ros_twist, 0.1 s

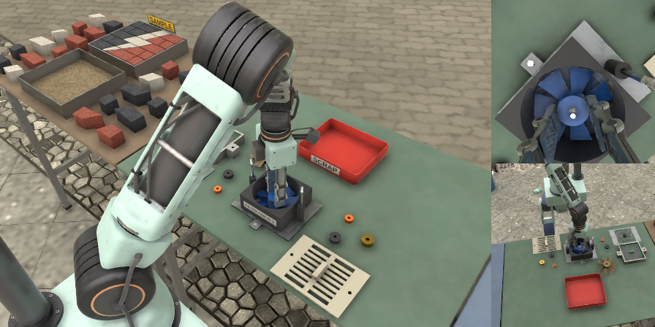R 465 51 51, 0 0 -100, -50 -87 0, 36. Base. Camera -88 -404 812, 52 52 -68, 67 -74 -6

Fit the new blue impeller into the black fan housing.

twist: {linear: {x: 0.000, y: 0.000, z: 0.000}, angular: {x: 0.00, y: 0.00, z: 0.00}}
gripper: {position: 0.056}
cmd_vel: {linear: {x: 0.000, y: 0.000}, angular: {z: 0.00}}
